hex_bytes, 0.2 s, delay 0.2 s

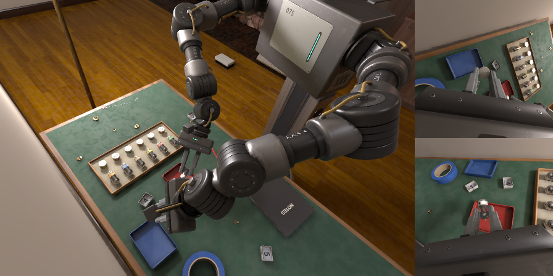R -2 651 405, -25 64 -72, -94 0 33, 21. L -59 572 228, -50 85 15, -15 -26 95, 24. Camera 1521, 8 76 64, 99 -10 0

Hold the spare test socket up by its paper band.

800800800800800800E2D82F7928938CB819851DDD
